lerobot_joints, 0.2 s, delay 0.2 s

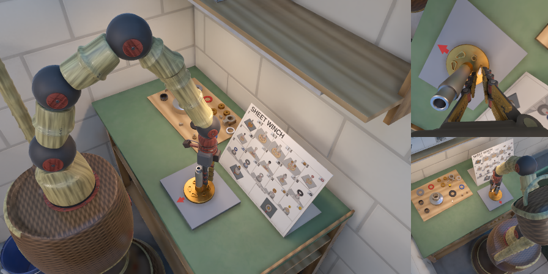R joints 10 20 31 105 -4 25 40, 498 -94 57, -4 -3 -100, 72 69 -4, 14. Torso joints 229. Base. Camera 128 -777 1104, 33 61 -72, 88 -47 0
{"j1.pos": 10.4, "j2.pos": 19.8, "j3.pos": 31.5, "j4.pos": 104.9, "j5.pos": -4.1, "j6.pos": 25.5, "j7.pos": 39.7, "grip.pos": 11, "t1.pos": 228.8, "forward.pos": 0.0, "left.pos": 0.0, "turn_left.pos": 0.0}

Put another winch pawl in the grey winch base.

{"j1.pos": 8.6, "j2.pos": 15.6, "j3.pos": 29.7, "j4.pos": 106.7, "j5.pos": -3.8, "j6.pos": 29.4, "j7.pos": 42.6, "grip.pos": 11, "t1.pos": 228.8, "forward.pos": 0.0, "left.pos": 0.0, "turn_left.pos": 0.0}
